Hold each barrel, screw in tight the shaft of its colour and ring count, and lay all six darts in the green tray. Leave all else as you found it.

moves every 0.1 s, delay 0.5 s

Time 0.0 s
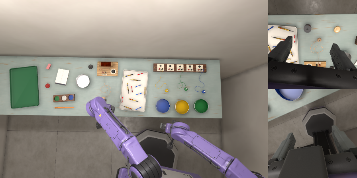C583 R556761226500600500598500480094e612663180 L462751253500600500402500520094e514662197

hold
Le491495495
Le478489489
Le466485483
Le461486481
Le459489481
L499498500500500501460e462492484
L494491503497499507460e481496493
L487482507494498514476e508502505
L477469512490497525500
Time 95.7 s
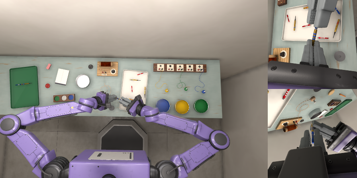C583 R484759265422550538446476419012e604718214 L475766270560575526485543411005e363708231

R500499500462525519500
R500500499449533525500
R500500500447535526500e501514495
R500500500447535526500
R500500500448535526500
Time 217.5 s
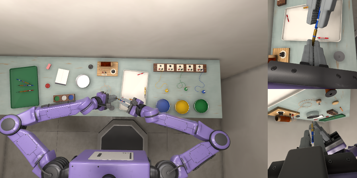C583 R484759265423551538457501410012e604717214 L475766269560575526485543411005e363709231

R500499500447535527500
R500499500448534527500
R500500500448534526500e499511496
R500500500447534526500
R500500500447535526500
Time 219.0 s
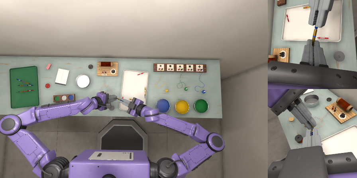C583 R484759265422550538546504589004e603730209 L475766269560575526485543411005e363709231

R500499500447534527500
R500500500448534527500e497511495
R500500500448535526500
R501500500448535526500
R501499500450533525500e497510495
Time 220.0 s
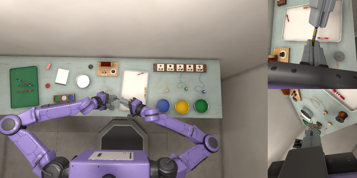C583 R484759265423551538505565424004e601739206 L475766269560575526485543411005e363709231

R501499500538475481508
R500500500551467475500e503489504
R500500500553465474500
R500500500553465473500
R500500499552466473500e502491504
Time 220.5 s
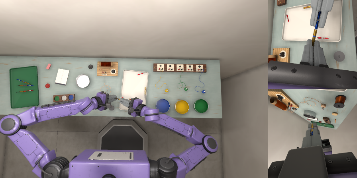C583 R484759265422551538481539410004e600741205 L475766269560575526485543411005e363709231

R500500499552466474500
R500500500552465474500
R500500500553465473500e502492504
R500500500553466473500
R500500500553466473500
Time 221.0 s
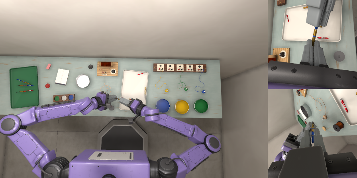C583 R484759265422550538538586465012e602736206 L475766269560575526485543411005e363709231

R500499500552466473500
R500500500552465473500e501492504
R500500500552465473500
R500500500553465474500
R500499500553466474500
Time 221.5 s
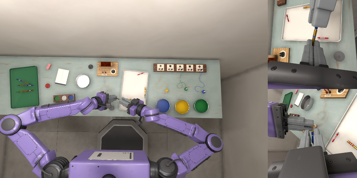C583 R484759265422550538563556554012e603732208 L475766269560575526485543411005e363709231

R500500500553466474500e501493502
R500500500552466473500
R500500500552466473500
R500500500553465473500
R500500499553465473500e502492502
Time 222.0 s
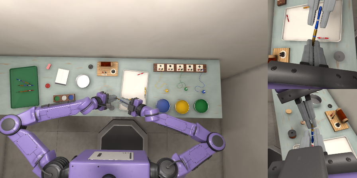C583 R484759265422551537522466591012e604727210 L475766269560575526485543411005e363709231

R501500500553465474500
R500500500552466474500
R500499500552466474500
R500500500552466473500e500493503
R500500500550468475500
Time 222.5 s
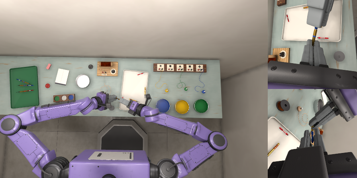C583 R484759265422551538451414515012e604723212 L475766269560575526485543411005e363709231

R500500500533478483500
R500499500515489492500
R500500500503497498500
hold
hold
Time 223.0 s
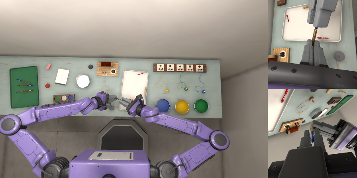C583 R484759265423551538442468425012e604719213 L475766269560575526485543411005e363709231

R500500499481513510488
R500500499462526519500
R500500500450533525500
R500500500448534527500
R500500500447535527500e501511495
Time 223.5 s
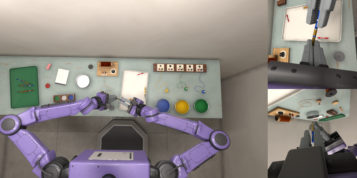C583 R484759265422551538457501410012e604717214 L475766269560575526485543411005e363709231

R500500500447535527500
R500500500447534526500
R500500500447534526500
R500500500448534526500e499511496
R500500500448535527500
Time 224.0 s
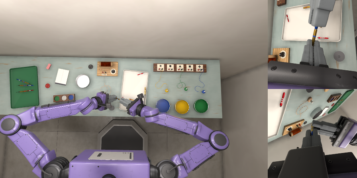C583 R484759265423551538438451439004e604720213 L475766269560575526485543411005e363709231

R500499500448535527500
R500499500447534526500
R500499500447534526500
R500500500447534527500e499510495
R500500500448535527500
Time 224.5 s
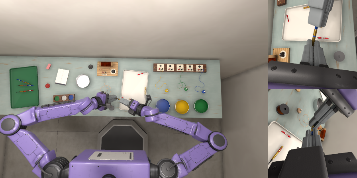C583 R484759265422551537468417546004e604725211 L475766269560575526485543411005e363709231

R500500500448535527500
R500499500448534526500
R500499500447534527500e498510496
R500500500447535527500
R500500500448535527500
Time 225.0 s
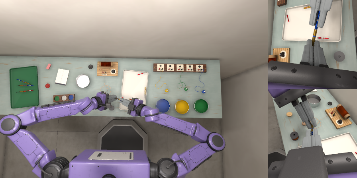C583 R484759265422551537535485593004e603729210 L475766269560575526485543411005e363709231

R501499500448534526500
R501499500448534526500e497510495
R500500500447535527500
R500500500448535527500e499504497
R500500500448535527500
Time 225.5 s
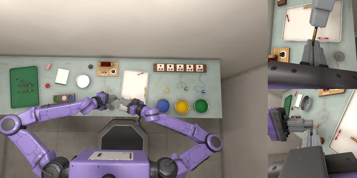C583 R484759265422550538562570534004e602734208 L475766269560575526485543411005e363709231

R501500500451532525500
R501500500466522517500
hold
hold
hold
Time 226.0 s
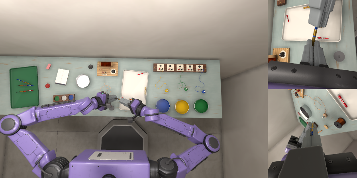C583 R484759265422550538519576438004e601738206 L475766269560575526485543411005e363709231

R500499500519488490510
R500499500539475480508e502494503
R500499500551467474500
R500500500553465474500
R500500499552465474500
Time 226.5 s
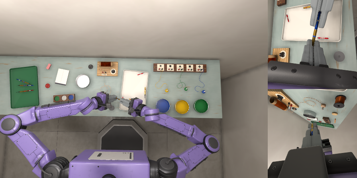C583 R484759265422550538481538410004e601738206 L475766269560575526485543411005e363709231

R501500500552466473500e502492503
R500500500553466473500
R500500500553465473500
R500500500552465474500
R500500500552466474500e502492503
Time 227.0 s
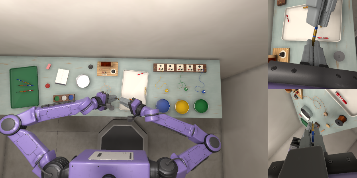C583 R484759265422550538526581447012e602735207 L475766269560575526485543411005e363709231

R500500500552466473500
R500500499553465473500
R500499500553465473500
R500500500553465474500e501493502
R500500500552466474500
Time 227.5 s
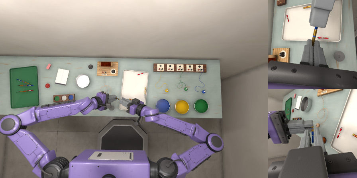C583 R484759265422550538562569536012e603730209 L475766269560575526485543411005e363709231

R500501499552466473500
R500500500553466473500
R500500500553466473500
R500499500552466474500e501492502
R501500500552465473500
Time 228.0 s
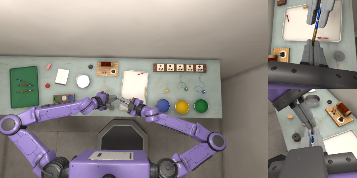C583 R484759265422550538528474592012e604726210 L475766269560575526485543411005e363709231

R501500500552465473500
R500500500553465474500
R500500500553466474500e500494502
R500500500553466474500
R500500500552466473500
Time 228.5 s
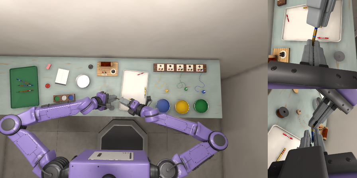C583 R484759265422551538467417544012e604722212 L475766269560575526485543411005e363709231

R500499500549467475500
R500500500533478483500
R500500500516490492500
hold
hold
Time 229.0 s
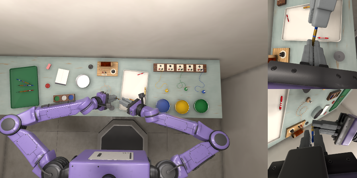C583 R484759265423550538438452438012e604718213 L475766269560575526485543411005e363709231

hold
R500500500480512510488
R500500500461525520500
R500500500449533526500e501513495
R500500500448534526500
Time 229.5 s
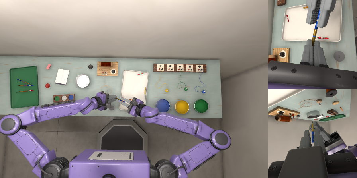C583 R484759265423551538457502410012e604715215 L475766269560575526485543411005e363709231

R500500500447535526500
R500500500447535526500
R500500500448535527500
R500500500448534527500e500511495
R500500500448534526500
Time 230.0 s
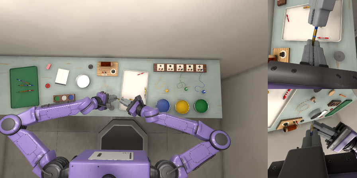C583 R484759265422551538440459432004e604717214 L475766269560575526485543411005e363709231

R500500500447534526500
R500500500447535526500
R500500500447535527500e498511496
R500499500448535527500
R500499500448534527500
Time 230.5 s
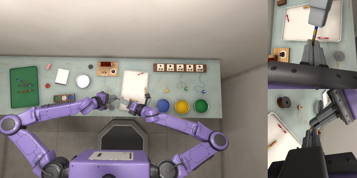C583 R484759265422550538457414526004e604722212 L475766269560575526485543411005e363709231

R500499500448534526500
R500500500447534526500e499510496
R500500500447534527500
R500500500447535527500
R500500500448535527500
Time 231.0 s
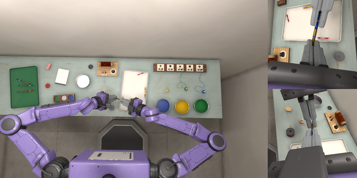C583 R484759265422550538523466591004e604727210 L475766269560575526485543411005e363709231

R500499500448535526500
R500499500448534527500e498511495
R500499500447534527500
R500500500447535527500
R501500500448535526500e497510495
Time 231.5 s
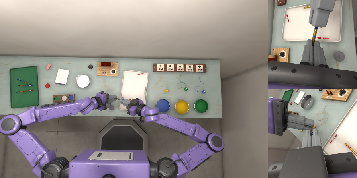C583 R484759265422550537563557553004e603731209 L475766269560575526485543411005e363709231

R500500500448535526500
R500500500451532525500
R500500500467522517500
R500500500485510508500
hold
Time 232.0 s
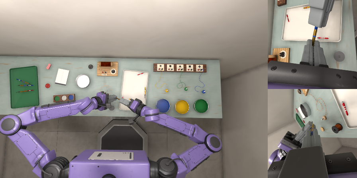C583 R484759265422551538532583454004e602735207 L475766269560575526485543411005e363709231

hold
R501499500518488491510
R501499500536477482508e502495501
R500500500548469476500
R500500500550468475500
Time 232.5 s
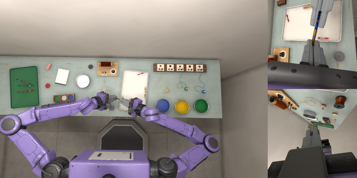C583 R484759265422550538482539410004e601738206 L475766269560575526485543411005e363709231

R500500500550467475500
R500500500549467475500e502491504
R500500500549467475500
R500500500550468475500
R500500500550468475500
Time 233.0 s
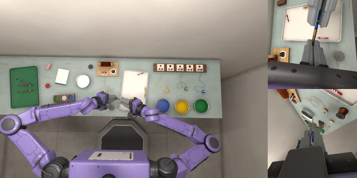C583 R484759265422550538511570430012e602737206 L475766269560575526485543411005e363709231

R500500499550468475500e501493503
R500500500550467474500
R500500500549467474500
R500499500549467475500
R500500499549468475500e501493502
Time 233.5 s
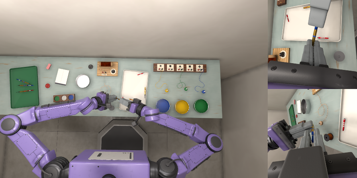C583 R484759265422550538559578518012e603732208 L475766269560575526485543411005e363709231

R500500499550468475500
R500500499550467475500
R500500500550467475500
R500500501550468475500e501493503
R500500501549468475500
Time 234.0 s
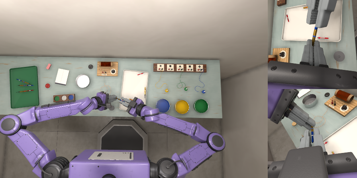C583 R484759265422550537547507588012e604728210 L475766269560575526485543411005e363709231

R500500500546470476500
R501499500532479484500
hold
hold
R500500500500500500500
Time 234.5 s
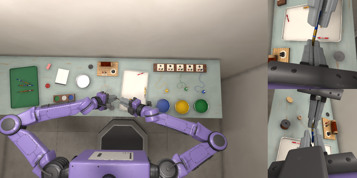C583 R484759265422550538486428568012e604724211 L475766269560575526485543411005e363709231

hold
R500500500490506505488
R500500500473518513500e500508497
R500500500459527521500
R500500500452531524500
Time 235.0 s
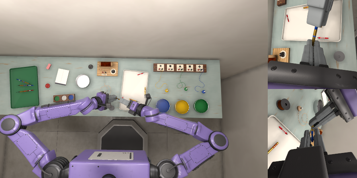C583 R484759265422550538455414523012e604721212 L475766269560575526485543411005e363709231

R500500500451532525500
R500500500451532524500
R499500500451532525500e499511496
R500500500451532525500
R500500500451532525500
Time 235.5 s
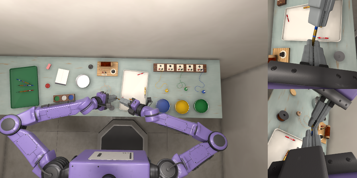C583 R484759265422550538480424561004e604724211 L475766269560575526485543411005e363709231

R500499500451532524500
R500500500451532525500e497509497
R500500500451533525500
R500500500451533525500
R500499500451532525500
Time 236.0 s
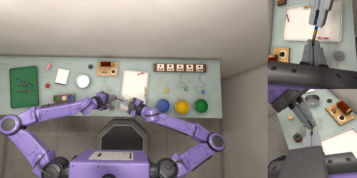C583 R484759265422550537542497591004e604728210 L475766269560575526485543411005e363709231

R500500501451532525500e498510496
R500500500451532525500
R500500500451532525500
R500500500451532525500e497510496
R500500500451532525500
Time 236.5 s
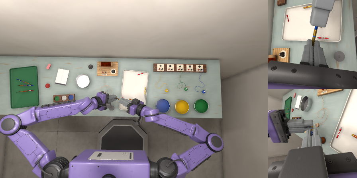C583 R484759265422551538562573529004e603731208 L475766269560575526485543411005e363709231

R500500500451533524500
R500499500461526519500
R499499500478515511500
hold
hold
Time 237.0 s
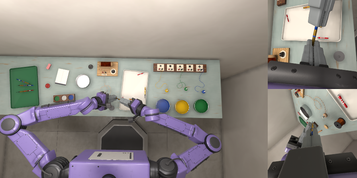C583 R484759265422550537520576439004e602735207 L475766269560576526485543411005e363709231

R500500500
R500500500500500500512
hold
hold
hold
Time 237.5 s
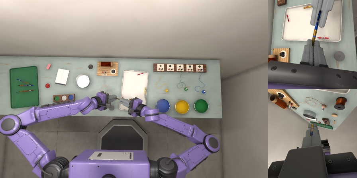C583 R484759265423551538485543411004e601738206 L475766269560575526485543411005e363709231

L499500501
L496503502
L490506505
L484510508
R500500499501499499536 L477511510499499501500
R501500499505495494500 L468506509496497504500
R501502499511489487500e497500507 L458498506493495508500
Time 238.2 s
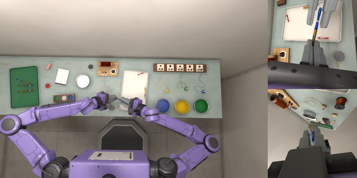C583 R484759265423551538484543411016e601738206 L475766269560575526485543411005e363709231

R501504500519481478500 L448492503491494510500e480491472
R501506500524475472500 L440490501491494510500
R501508501526470469500 L435492500492495509500
R500510501525467468500 L434494500493495508500
R501512501523464468500e484497529 L434497500494495507500
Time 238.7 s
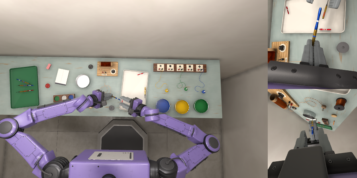C583 R484759265423551538486544411031e601737206 L468770272560576526485542411005e359709226

R501513501521462469500e482498529 L434498501495496507500
R501513501519460471500e480498528 L433499501495496507500
R500514502517459472500e479496528 L433499500495496507500
R500514502515458473500e478495527 L433500500495496507500
R501515502513456474500e476494526 L433501501495496506500
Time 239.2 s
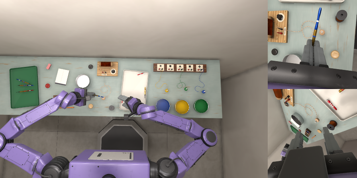C583 R485762265435570531544567441052e597736216 L439766273545587520489528405005e349706210

R501515502510455475500e476494525 L433502501495496506500
R501515502508454476500e475495523 L433502501496496507500
R501514501505453478500e475496521 L433503501496496507500
R502513500503452479500e475496519 L433504500496496507500
R502512500501451481500e474496518 L433505500496496507500
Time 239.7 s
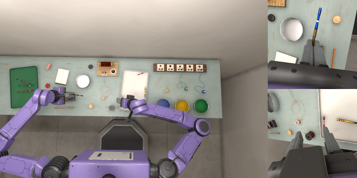C583 R485769266456588520590543507052e588735229 L407765273535592516493519402005e345708193

R502511500499452482500e475497516 L433505501496496507500
R502510500498461486500e478498512 L433506501496495507500
R502508500497472490500e484499508 L433507501496495508500
R501505500498485495500 L434509501496495508500
R501502500499494498500 L435512500496495509500
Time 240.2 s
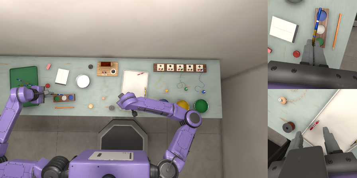C583 R486776266481598508566506575052e576733239 L376767273526596511498512401005e344710185

L435516500496494510500
R500500500500500500500 L439520500495493511500
R500500500 L452521500496494510500
L467520501497496508500
L483512501499498505500
